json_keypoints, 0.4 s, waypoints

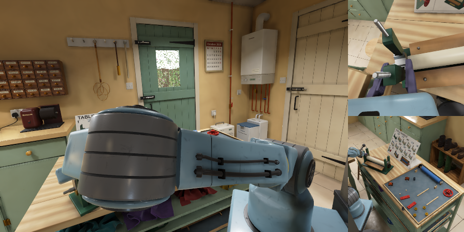R 678 122 987, 75 -27 -60, -34 -94 1, 35. Base. Camera 144 460 1291, 41 -89 -21, -91 -41 -6
{"arm": {"points": [587.7, 154.8, 1059.4, 687.2, 147.8, 987.3, 668.6, 96.1, 987.6]}, "base": [0.0, 0.0, 0.000]}

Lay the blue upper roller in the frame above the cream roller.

{"arm": {"points": [627.2, 129.7, 1219.2, 685.8, 137.1, 1111.3, 671.6, 84.1, 1113.9]}}
